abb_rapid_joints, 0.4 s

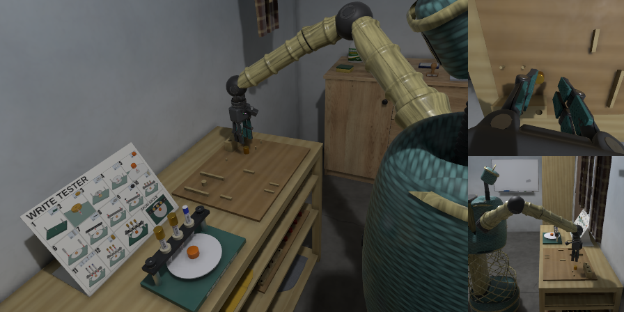R joints 132 40 22 87 -51 -61 33, 813 -449 108, 0 1 -100, 28 96 0, 40. Torso joints 541. Base. Camera 105 595 794, 51 -68 -53, -84 -52 -13
MoveAbsJ [132.2,40.1,22.1,86.7,-51.1,-60.5,32.8], vmax, fine, tool0;
g_MoveTo 40.3;
Set_torso [541.3];
Set_base [0.0,0.0,0.0];

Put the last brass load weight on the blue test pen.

MoveAbsJ [130.8,40.8,21.4,85.5,-51.4,-59.1,31.4], vmax, fine, tool0;
